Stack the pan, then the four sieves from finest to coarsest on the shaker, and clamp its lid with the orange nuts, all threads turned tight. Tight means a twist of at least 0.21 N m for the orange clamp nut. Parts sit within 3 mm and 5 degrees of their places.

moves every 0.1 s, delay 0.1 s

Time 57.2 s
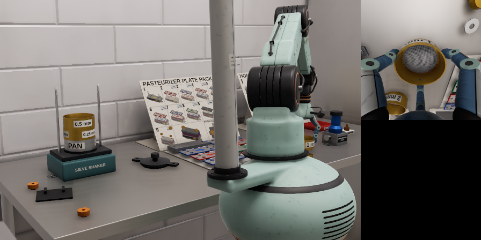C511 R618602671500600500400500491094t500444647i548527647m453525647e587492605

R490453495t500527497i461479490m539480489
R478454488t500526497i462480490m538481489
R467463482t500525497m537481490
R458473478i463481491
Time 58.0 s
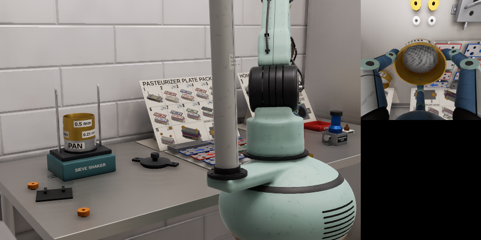C511 R591576657500600501400500491094t500443647i549527647m453526647e571466589

R452488474
R451490474
R451490473
R451491473
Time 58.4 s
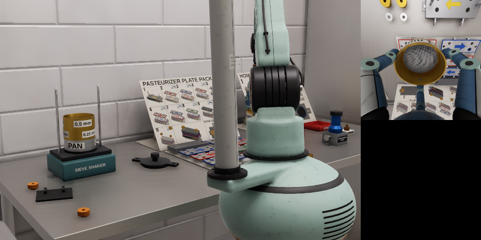C511 R570572646501600500400501491094t500443647i549527647m453526647e560457579

R451492474
R451493474
R452493474
R451492474
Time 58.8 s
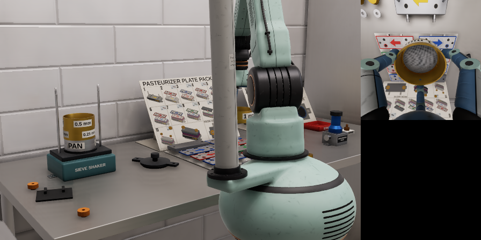C511 R549568634501600500400501491094t500443647i549527647m453526647e552451568

R450492473
R450492474500500500500
R451493474
R451493474i462482491m537482490
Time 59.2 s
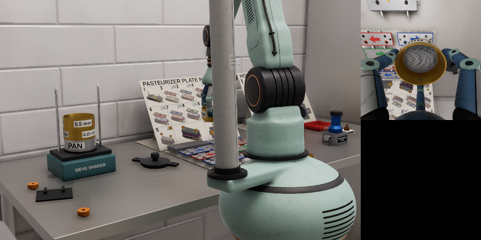C511 R527565623501600501400501491094t500443647i549527647m453526647e546448559

R451492474
R451492474
R450493475
R450493474
